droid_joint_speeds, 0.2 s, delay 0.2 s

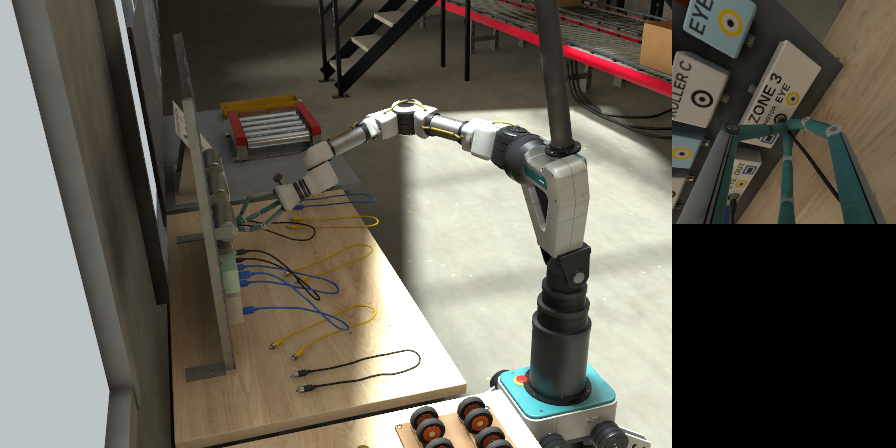R joints 111 63 -108 88 -146 27 67, 862 -399 92, 94 -1 -35, -35 0 -94, 3, tips 0 2 195, 6 5 200, -8 12 200. Torso joints 210. Base. Camera 963 1562 986, -18 -88 -43, -97 23 -7

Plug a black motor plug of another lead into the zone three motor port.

[0.00, 0.00, 0.00, 0.01, 0.00, 0.00, 0.00, 0.88, 0.000, 0.000, 0.000, 0.000, 0.000, 0.000, 0.000, 0.000, 0.000, 0.000, 0.000, 0.000, 0.00]
